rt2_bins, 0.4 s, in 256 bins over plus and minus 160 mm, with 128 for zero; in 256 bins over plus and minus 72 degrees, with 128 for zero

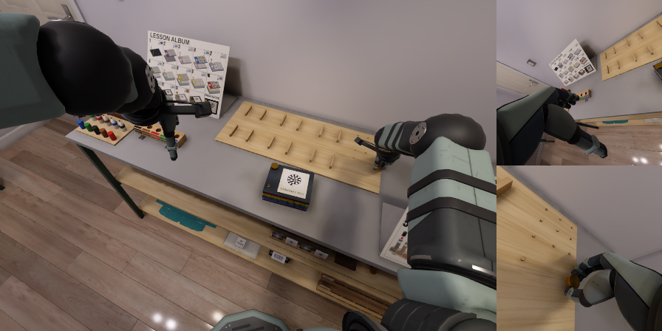R 533 -593 827, 0 0 -100, 39 -92 0, 20, tips 13 23 104, 20 56 106, 5 55 105, -8 34 49. L 476 60 1152, 0 0 -100, -100 0 0, 81, tips 13 10 103, 18 -89 104, 3 -89 105, -11 -90 102. Base. Camera 130 -18 1457, 62 -13 -77, -21 -98 0

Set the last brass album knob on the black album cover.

0 128 138 156 128 128 133 240 128 126 129 128 128 128 128 129 128 128 129 128 128 128 128 128 128 128 0 128 128 128 128 128 128 128 128 128 128 128 128 128 128 128
